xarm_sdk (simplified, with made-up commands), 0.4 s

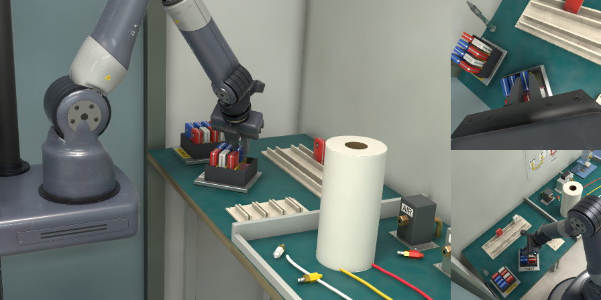R 465 106 81, 32 45 -83, 73 -68 -8, 15. Base. Camera -234 -1405 677, 38 86 -34, 92 -39 3
arm.set_servo_cartesian([464.9, 105.6, 81.3, -174.4, -33.1, 44.0])
arm.set_gripper_position(115)
base.move(0.0, 0.0, 0.0)

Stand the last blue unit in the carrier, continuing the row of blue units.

arm.set_servo_cartesian([464.7, 105.4, 77.3, -174.4, -33.1, 44.0])
arm.set_gripper_position(90)
base.move(-0.1, 0.0, 0.0)
